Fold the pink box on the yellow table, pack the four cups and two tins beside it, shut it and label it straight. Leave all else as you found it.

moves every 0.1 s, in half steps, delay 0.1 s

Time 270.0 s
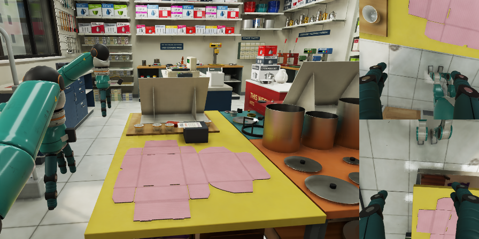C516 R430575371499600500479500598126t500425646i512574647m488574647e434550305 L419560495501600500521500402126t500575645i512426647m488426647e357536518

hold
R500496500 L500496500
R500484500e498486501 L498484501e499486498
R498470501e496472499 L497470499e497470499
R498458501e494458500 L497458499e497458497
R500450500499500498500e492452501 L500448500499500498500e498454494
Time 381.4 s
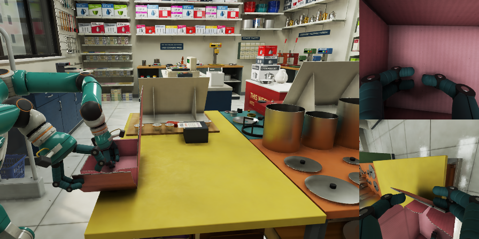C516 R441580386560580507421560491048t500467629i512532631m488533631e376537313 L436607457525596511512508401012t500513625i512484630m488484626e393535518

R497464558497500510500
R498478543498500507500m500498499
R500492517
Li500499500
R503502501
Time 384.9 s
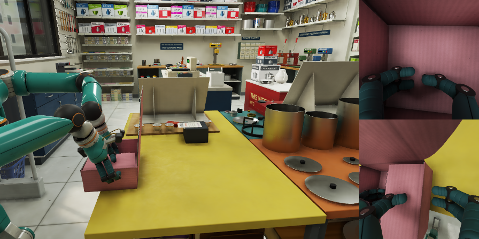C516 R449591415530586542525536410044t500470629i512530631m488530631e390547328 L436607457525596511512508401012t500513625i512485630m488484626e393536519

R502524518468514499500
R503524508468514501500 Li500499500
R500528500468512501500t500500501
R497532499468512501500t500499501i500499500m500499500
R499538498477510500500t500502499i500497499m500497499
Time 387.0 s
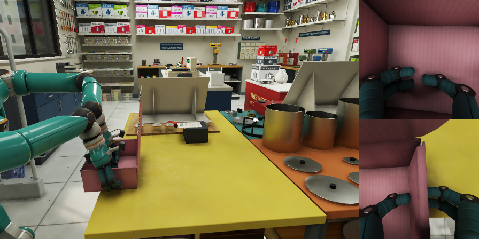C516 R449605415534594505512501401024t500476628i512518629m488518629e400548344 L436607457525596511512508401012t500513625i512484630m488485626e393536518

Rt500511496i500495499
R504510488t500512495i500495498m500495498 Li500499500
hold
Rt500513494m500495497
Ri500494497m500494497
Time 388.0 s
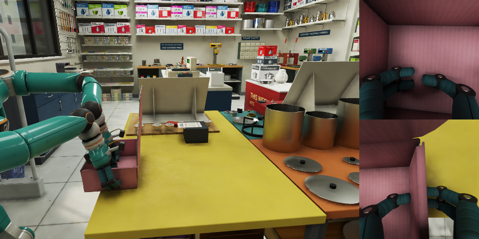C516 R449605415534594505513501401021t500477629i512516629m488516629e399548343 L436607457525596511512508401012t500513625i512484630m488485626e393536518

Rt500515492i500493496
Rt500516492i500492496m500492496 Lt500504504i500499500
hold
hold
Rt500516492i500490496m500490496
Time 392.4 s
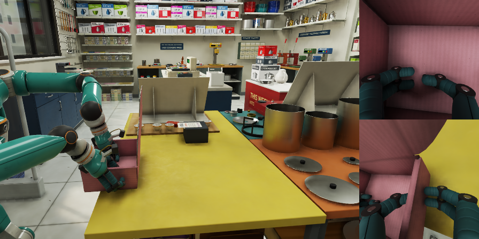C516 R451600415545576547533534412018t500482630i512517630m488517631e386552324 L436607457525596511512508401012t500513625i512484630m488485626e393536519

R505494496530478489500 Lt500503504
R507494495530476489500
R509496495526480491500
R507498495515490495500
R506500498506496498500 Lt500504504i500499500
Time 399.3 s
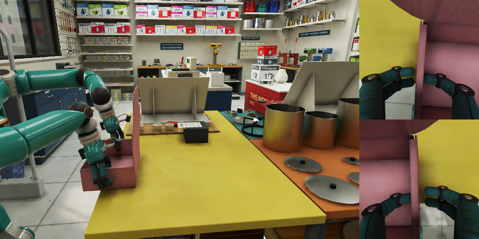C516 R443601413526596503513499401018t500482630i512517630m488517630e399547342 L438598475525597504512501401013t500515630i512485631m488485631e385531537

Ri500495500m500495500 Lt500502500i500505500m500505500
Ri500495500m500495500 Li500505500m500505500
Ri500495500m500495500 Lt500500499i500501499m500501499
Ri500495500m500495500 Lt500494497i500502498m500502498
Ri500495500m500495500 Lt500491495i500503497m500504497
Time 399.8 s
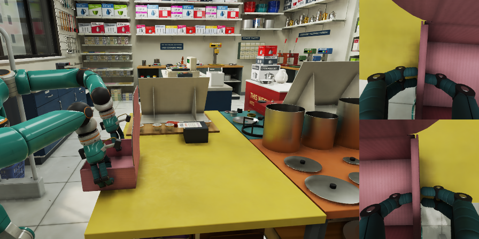C516 R443601413526596503513499401013t500481630i512510630m488510630e399547342 L438598475525597504512501401008t500516630i512490631m488490631e385531537

Ri500501500m500495500 Lt500490495i500505497m500506497
Rt500504499i500499499m500500499 Li500506497m500507497
Rt500507497i500498498m500498498
Rt500510495i500494496m500496496 L499500498i500507497
Rm500494496
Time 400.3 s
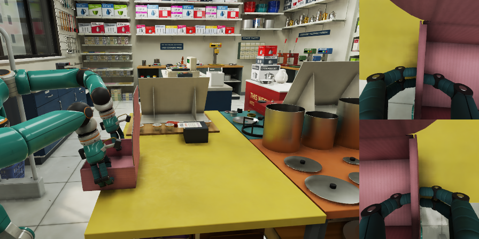C516 R443601413526597503513499401007t500483629i512508630m488507630e399547342 L438598475525597504512501401005t500512628i512490630m488490630e385531537

Rt500509497i500493497m500493497 Lt500493496m500507496
Rt500508497m500493497
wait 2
Ri500493496
hold
R500494500 L500494500
R500488500 L500488500
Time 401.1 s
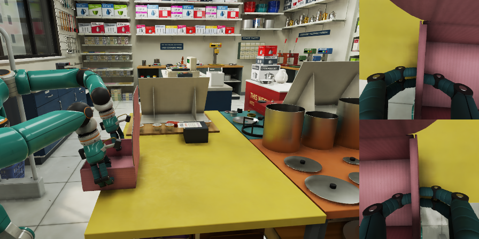C516 R443601413526597503513499401005t500485629i512507630m488507630e399547342 L438598475525597504512501401005t500512629i512490630m488490630e385531536

R500484500 L500484500
R498484501 L500484500
R498488501 L500490500
R500496500
L500500500
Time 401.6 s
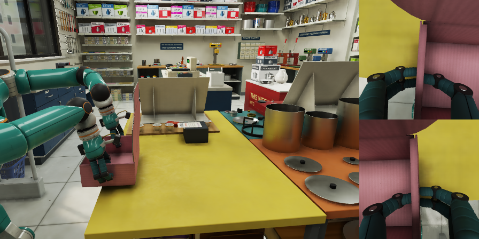C516 R443598413526596503513499401005t500485629i512507630m488507630e399545342 L438595475525597504512501401005t500512629i512490630m488490630e385530537

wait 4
R498498501 L500498500
hold
R500498500
L500500500
hold
B503501497
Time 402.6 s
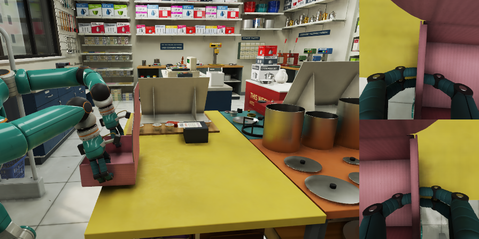C516 R443598413526597503513499401005t500485629i512507630m488507630e399545342 L438594475525597504512501401005t500512629i512490630m488490630e385530537

B511506486
B524512471
L505504502498500501500 B537518456
B546521446
B551523441
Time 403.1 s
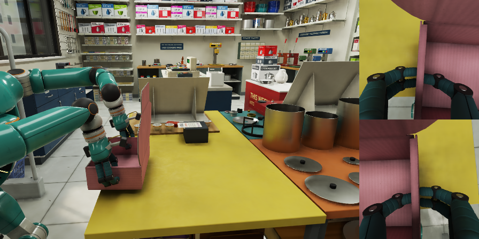C516 R451597405526596500502499400005t500485629i512507630m488507630e401545340 L453594468526597501502501400005t500512629i512490630m488490630e402530535

B551523440
B548522443
B540519452
B529514465
B516507480
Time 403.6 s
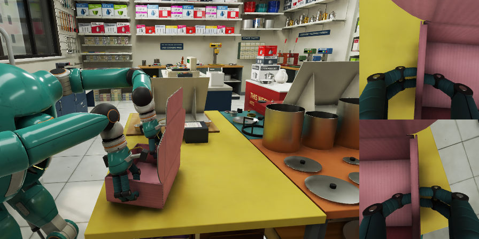C516 R468598388525597495482499402005t500485629i512507630m488507630e404545334 L483595449525597496481501402005t500512629i512490630m488490630e448530525

hold
Ri500492495
hold
hold
Lt500493497i500507496
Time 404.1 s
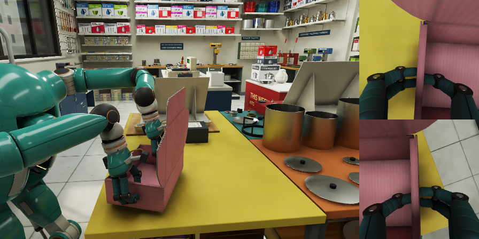C516 R468598385526596494479499402005t500485629i512507630m488507630e404545333 L484594446525597495479501402005t500512629i512490630m488490630e454530522

hold
hold
R501506510500502500500 L507504508500502500500
R502512518500504500500 L514512516500504500500
R503514514500504500500 L509518514500504500500
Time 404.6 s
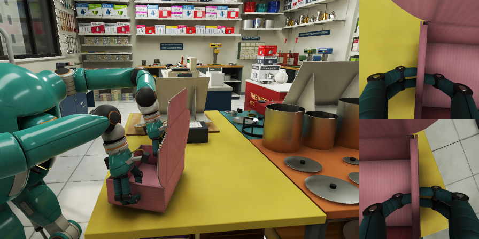C516 R469599387525597494478499402005t500485629i512507630m488506630e405545334 L485595447525597495478501402005t500512629i512490630m488490630e454530522

R502514506 L504516505
R500510500 L500508500
R499504498
hold
hold
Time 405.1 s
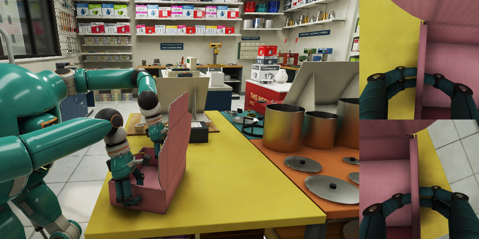C516 R469601388525597493477499403005t500485629i512507630m488506630e406547335 L486598448525597495476501403005t500512629i512490630m488490630e454531524

Rt500504498i500496498m500497499 Lt500497498i500504498m500504498
Rt500501500i500499500m500499500 Lt500500499i500501500m500501500
R500500500t500498500i500501500m500501500 Lt500502500i500499500m500499500
Rt500497500i500503500m500503500 Lt500502500i500497500m500497500
Rt500496499i500504499m500504499 Lt500503500i500496500m500496500
Rt500493500i500511500m500512500 Lt500508502i500491500m500491500
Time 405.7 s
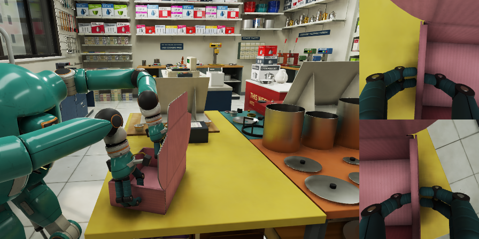C516 R469601388525597493477499403010t500482630i512509630m488508631e406547335 L486598448525597495477501403009t500515629i512488630m488488631e454531524

Rt500487501i500516500m500517500 Lt500511501i500489500m500489500
Rt500492501 Lt500508500
Rt500496501 Lt500503499m500495500
Ri500504500
Rt500501500
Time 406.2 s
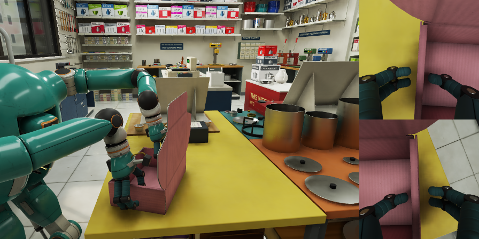C516 R469601388525597493477499403036t500472630i512525630m488525631e406547335 L486598448525597495477501403030t500524630i512477630m488477631e454531524

Rt500501499
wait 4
R501480502 L498484501
R501444504 L498454505
R498422494504500499500 L498430511
R492422477511496494500 L494426519498500501500
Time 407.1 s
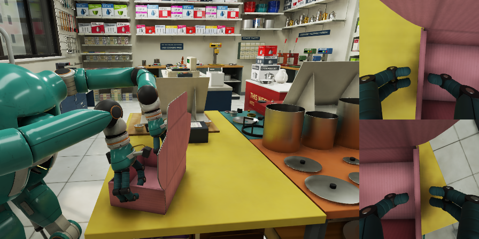C516 R469593388526596494477500403036t500473629i512526630m488526631e407544335 L486591449525597494476501403030t500524630i512477630m488477631e454529525

R481434452517494488500 L489428527
R471446425522490484500 L483430540
R466454412526488482500 L484446538
R466456410527488482500 L492476520
R466456410527488482500
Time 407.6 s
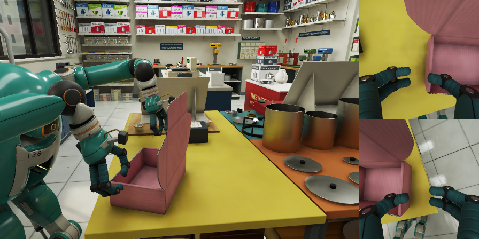C516 R463577371538591515486521403036t500473629i512526630m488526631e387537319 L482574458525597494476500403030t500524630i512477630m488477631e450520534

R468456410526490482500
R475464430520492484500 L500500500
R489484468
R500498494
R503502501500500500500
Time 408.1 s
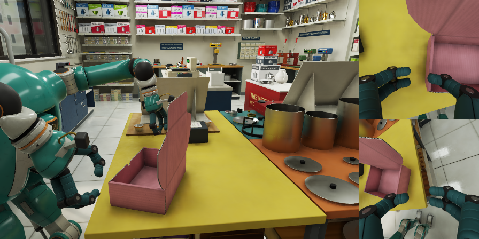C516 R457568355547582532496538408036t500473629i512526630m488526631e360529310 L482574458525597494476500403030t500524630i512477630m488477631e450520534

R500500500
hold
hold
hold
Lt500506506i500494506m500494506
Lt500520515i500479515m500478515
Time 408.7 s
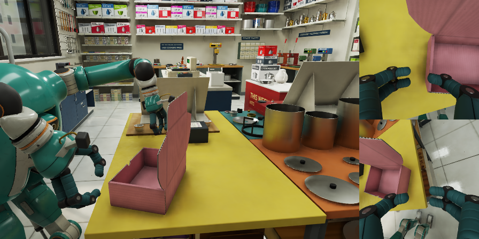C516 R457568355547582532496538408036t500473629i512526630m488526631e360529310 L482574458525597494476500403030t500524630i512477630m488477631e450520534

Lt500537517i500461517m500461517
Lt500541510i500457510m500457509
Lm500470502
Lt500518498i500485498m500485498
Li500495499
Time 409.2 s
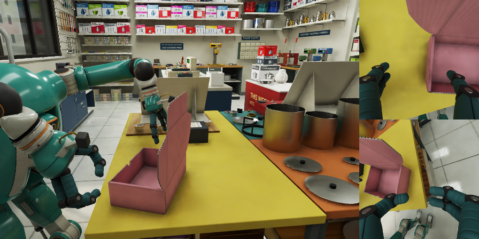C516 R457568355547582532496538408036t500473629i512526630m488526631e360529310 L482574458525597494476500403123t500569647i512429647m488429647e450520534

hold
L503500508500496500500t500496500i500504500m500504500
L509496548498472505500t500488500i500512500m500512500
L515492595494450508500t500488500m500512500e468488560
L515494620495442510500t500490499i500510499m500511499e455486578
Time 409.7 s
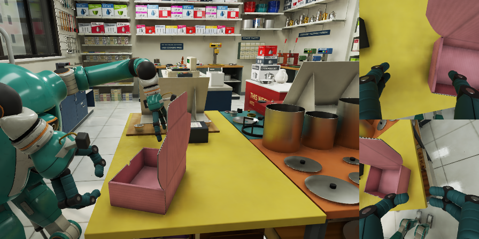C516 R457568355547582532496539408036t500473629i512526630m488526631e360529310 L484573465523597496491498400116t500567646i512434647m488435647e448519537

L514498629495442510500t500493500i500511500m500511500e450488575
L511500626495446510500t500494500i500510500m500505500
L506502623496452508500t500495500i500505500m500505500
R500502500 L504506624496456508500t500494500i500504500m500504500
L503504626496458508500t500501500i500503500m500504500
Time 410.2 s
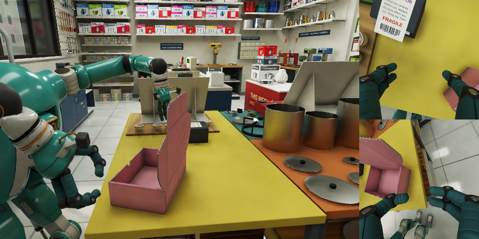C516 R457568355547582532496538408036t500473629i512526630m488526631e360529310 L487573500515599501541495409093t500556646i512447647m488446647e434517558

L503506626498458507500t500492501i500511500m500512500
L501506623498458507500t500497500i500501500m500501500
L502506625496458508500t500491500i500505500m500506500
L502506625496460508500t500501499i500495500m500495500
L502506625498460507500
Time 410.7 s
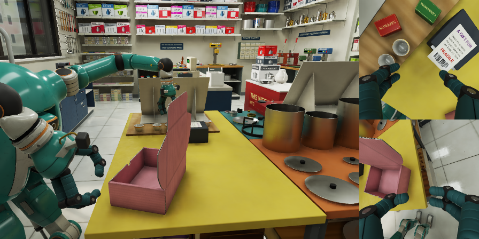C516 R457568355547582532497539408036t500473629i512526630m488526631e360529310 L488575535507600502574496433079t500549646i512453647m488453647e419515570

L503506626498458507500i500496500m500496500
L503506626496458508500
L501506616498462505500
L501504570499476503500
L499502522
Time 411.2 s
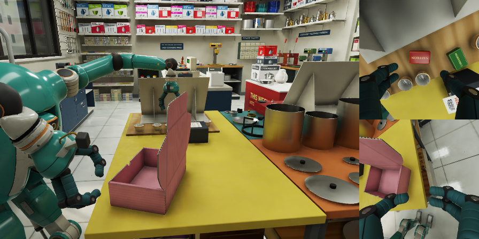C516 R457568355547582532496538408036t500473629i512526630m488526631e360529310 L488577568500600500594499465086t500552645i512449647m488449647e413515574

L500500500
hold
L502506499
L507538502503498501500
L512570504
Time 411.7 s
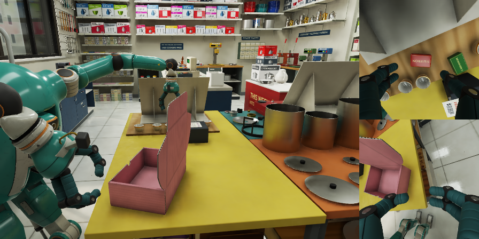C516 R457568355547582532497538408036t500473629i512526630m488526631e360529310 L489578569500600500594499466086t500552645i512449647m488449647e414515574

L510574503502498499500
L505562502e511512496
L501552502500500500500e511506494
L500544500
L500526500
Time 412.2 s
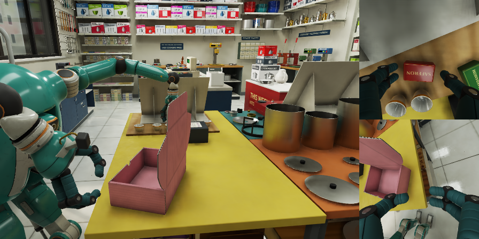C516 R457568355547582532496538408036t500473629i512526630m488526631e360529310 L490596569500600501595501468086t500552645i512449647m488449647e418519572

hold
L500500500
L500500500
Lt500493500i500504500m500504500
Lm500505500
Li500505500
Lt500498500i500505500m500505500
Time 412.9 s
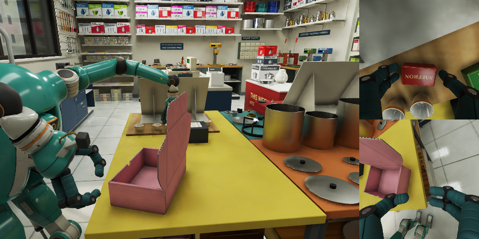C516 R457568355547582532496538408036t500473629i512526630m488526631e360529310 L490598569500600501595500468079t500548645i512452647m488452647e418520572

Li500505500m500505500
Li500505500m500505500
Lt500498500i500505500m500505500
Lt500497500i500505500m500505500
Lt500495500i500505500m500505500
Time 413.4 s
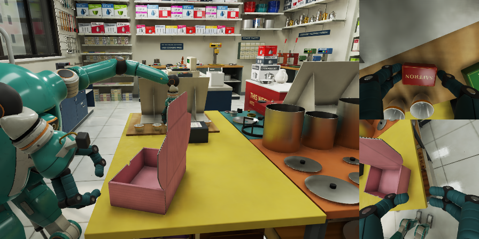C516 R457568355547582532496538408036t500473629i512526630m488526631e360529310 L490598569500600501595500468070t500546645i512458647m488458647e418520572

Lt500501500i500505500m500500499
Lt500496500i500502500m500503500
Lt500490499i500506499m500507499
Lt500483498i500510498m500512499
Lt500483498i500512498
Lt500482497i500513498m500513498
Lt500483498
hold
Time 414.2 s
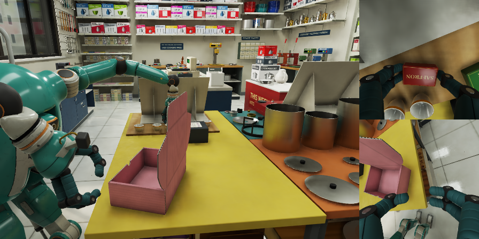C516 R457568355547582532496538408036t500473629i512526630m488526631e360529310 L490598569500600501595500468065t500543645i512461646m488461646e418520572

Lm500514498
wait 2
L500494500
L500460500
L499422498
L500404494499498498500
L498408484
L498430446498498501500
